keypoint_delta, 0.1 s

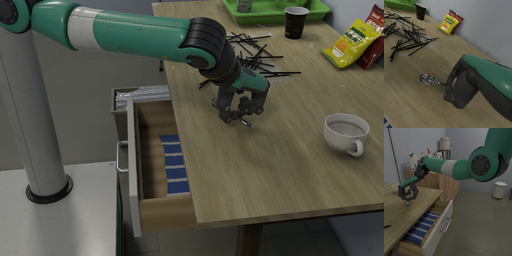R 108 493 765, -5 99 14, 89 -2 45, 0, tips 24 46 132, 28 65 134, 9 54 82. Camera 1255, 0 56 83, 100 0 0

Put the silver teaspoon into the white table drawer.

R501484499498499502498499502t500502499i500498499m500500500
